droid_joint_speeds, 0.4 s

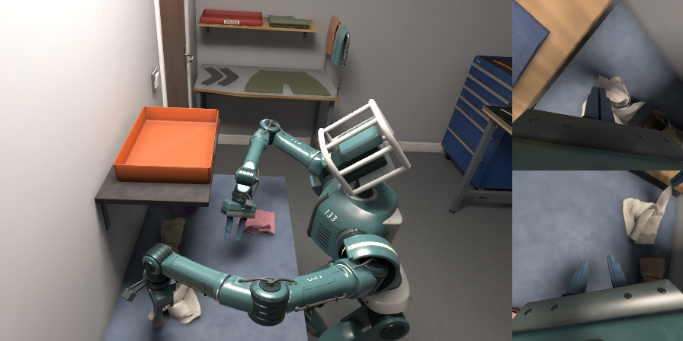R joints 105 41 -99 120 -85 56 -38, 410 -34 127, 18 47 -87, 85 37 37, 34. L joints 103 30 -108 63 -78 81 -120, 610 241 98, 9 1 -100, 50 -87 4, 2. Torso joints 253. Base. Camera 395 893 1028, -4 -83 -56, -100 1 6

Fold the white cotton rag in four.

[0.00, 0.00, 0.00, 0.00, 0.00, 0.00, 0.00, 0.69, 0.00, 0.01, 0.00, 0.02, -0.01, -0.01, 0.01, 1.00, 0.000, -0.147, -0.003, 0.006]
